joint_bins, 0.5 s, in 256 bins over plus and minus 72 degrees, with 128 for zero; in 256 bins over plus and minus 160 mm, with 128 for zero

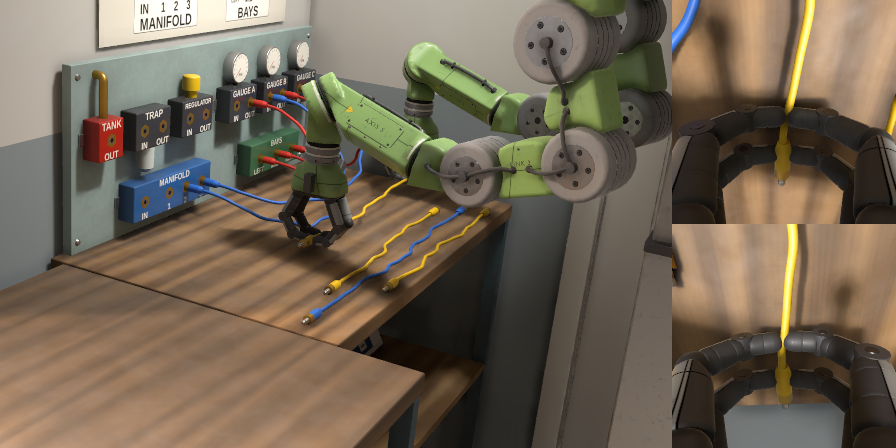R joints 16 -21 86 40 48 -131 32, 480 -315 26, 1 0 -100, 100 -1 1, 0, tips 18 -8 129, 18 7 129, -18 11 128, -18 -13 129. L joints -12 -21 81 46 49 -133 62, 480 111 14, 0 0 -100, -100 -1 0, 0, tips 18 9 129, 18 -6 129, -18 -12 129, -18 11 128. Torso joints 693. Base. Camera -218 1524 589, 40 -86 -32, -89 -45 9

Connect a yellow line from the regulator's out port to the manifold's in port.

124 113 146 159 144 108 141 0 128 128 128 128 128 128 128 128 128 128 128 128 133 141 134 116 140 111 114 0 128 128 128 128 128 127 128 128 128 128 128 128 128 128 128 128
